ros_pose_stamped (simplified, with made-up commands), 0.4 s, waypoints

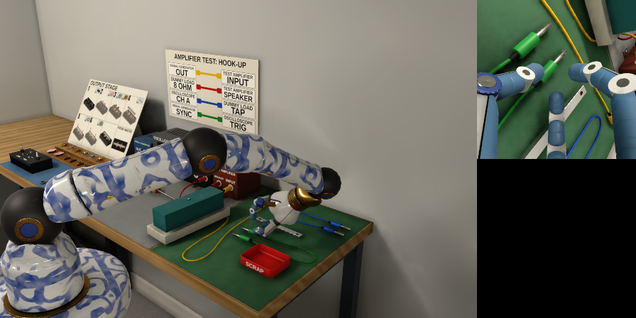R 608 45 40, -25 70 -67, 70 61 38, 29, tips 0 -23 147, 19 11 147, -19 11 147. Base. Camera -19 -836 631, 50 79 -35, 84 -54 -1
pose: {position: {x: 0.6075, y: 0.0445, z: 0.0399}, orientation: {x: -0.311, y: -0.858, z: -0.316, w: 0.258}}
gripper: {position: 0.0292}
thumb: {thumb_x: 0.0000, thumb_y: -0.0229, thumb_z: 0.1469}
index: {index_x: 0.0195, index_y: 0.0114, index_z: 0.1468}
middle: {middle_x: -0.0193, middle_y: 0.0113, middle_z: 0.1468}
base: {forward: 0.0000, left: 0.0000, turn_left: 0.000}

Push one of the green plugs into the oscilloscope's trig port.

pose: {position: {x: 0.6046, y: 0.0526, z: 0.0351}, orientation: {x: -0.307, y: -0.860, z: -0.314, w: 0.259}}
thumb: {thumb_x: 0.0000, thumb_y: -0.0227, thumb_z: 0.1472}
index: {index_x: 0.0196, index_y: 0.0115, index_z: 0.1470}
middle: {middle_x: -0.0196, middle_y: 0.0114, middle_z: 0.1469}
base: {forward: 0.0001, left: -0.0001, turn_left: 0.000}
